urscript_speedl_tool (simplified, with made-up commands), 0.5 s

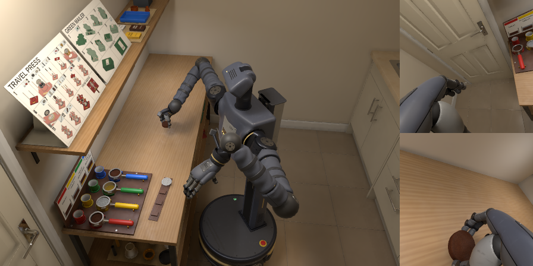R -228 1342 1617, 0 100 0, -61 0 79, 51, tips 15 12 124, 24 78 125, 6 77 125, -10 43 56, -22 42 51. L -4 956 784, 0 100 0, 92 0 40, 96, tips 15 12 123, 21 -106 124, 4 -106 125, -13 -107 122, -28 -104 102. Base. Camera 1440, -1 66 75, 100 1 0

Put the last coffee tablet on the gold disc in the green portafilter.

right: speedl(in_tool([0.227, -0.086, 0.002, 0.01, 0.00, -0.70]), a=5)
right: rq_move(160)
right: set_thumb([0.000, 0.000, 0.000])
right: set_index([0.000, 0.000, 0.000])
right: set_middle([0.000, 0.000, 0.000])
right: set_ring([0.000, 0.000, 0.000])
right: set_little([0.000, 0.000, 0.000])
left: speedl(in_tool([0.000, 0.000, 0.000, 0.00, 0.00, 0.00]), a=5)
left: rq_move(0)
left: set_thumb([0.000, 0.000, 0.000])
left: set_index([0.000, 0.000, 0.000])
left: set_middle([0.000, 0.000, 0.000])
left: set_ring([0.000, 0.000, 0.000])
left: set_little([0.000, 0.000, 0.000])
set_base([0.000, 0.000, 0.000])
